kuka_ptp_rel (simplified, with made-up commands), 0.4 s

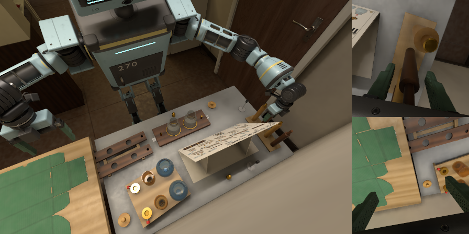R joints 93 75 -43 122 -87 110 -135, 401 -386 1104, 17 -1 -98, 0 100 -1, 110. L joints 90 52 -68 48 78 -83 -5, 569 552 850, 1 -1 -100, -1 100 -1, 50. Torso joints 444. Base. Camera 755 -107 1604, -47 23 -86, 43 90 0

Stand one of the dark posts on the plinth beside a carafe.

L: GRIP(7.4)
